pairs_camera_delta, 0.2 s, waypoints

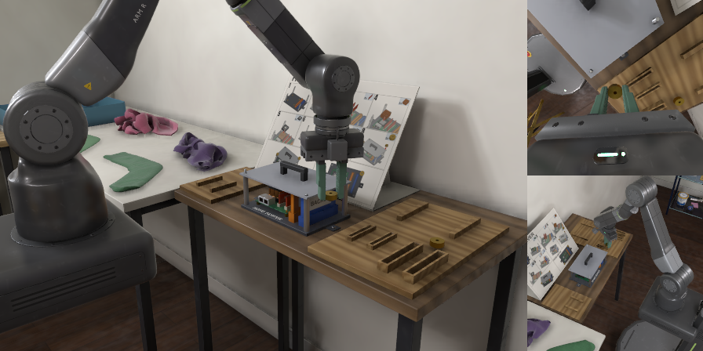R 131 33 951, 2 95 32, 99 -7 15, 25. Base. Camera 446, -2 -95 -32

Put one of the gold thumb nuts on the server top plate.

position x=+7 y=-13 z=+14 rotation rx=-0.2 ry=-18.4 rz=-6.3 grip=-6 | base forward=+0 left=+0 turn_left=+0.0
